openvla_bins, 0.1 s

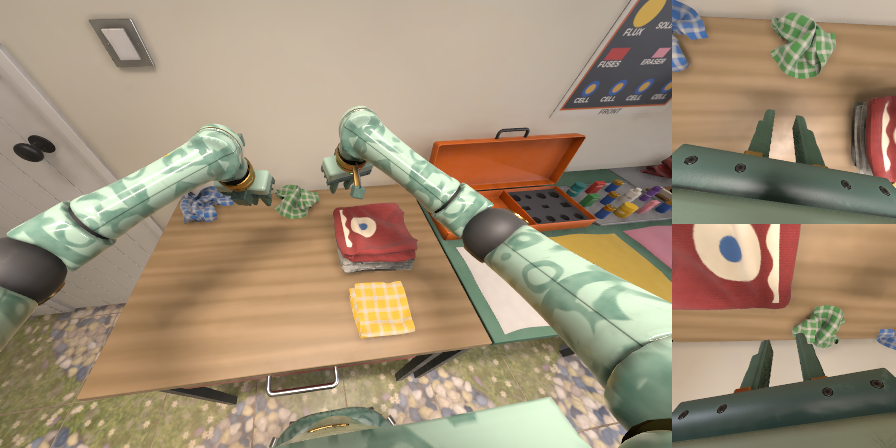R 11 -101 605, -17 32 93, -92 30 -26, 30. L -192 -60 577, 4 29 96, 99 8 -7, 24. Base. Head -8 48. Camera 1348, 0 -67 -74

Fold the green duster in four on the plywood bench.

128 128 128 128 128 128 70 128 128 128 128 128 128 57 135 139 128 128 128
